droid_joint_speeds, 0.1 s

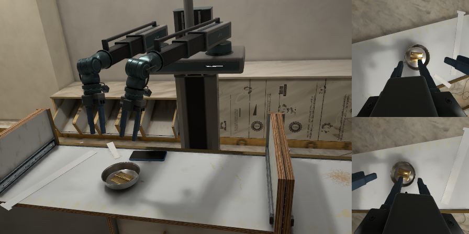R joints 6 103 138 8 -73 6, 761 -210 215, 30 10 -95, -19 -97 -16, 40. L joints -16 139 171 8 -74 5, 789 -77 214, 23 -20 -95, -19 -97 16, 40. Torso joints 693. Camera 1650 342 695, -88 -24 -41, -23 97 -8

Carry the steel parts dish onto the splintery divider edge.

[0.00, -0.001, -0.001, 0.00, 0.00, 0.00, 0.50, 0.02, -0.014, -0.015, 0.09, 0.15, -0.05, 0.50, -0.098]
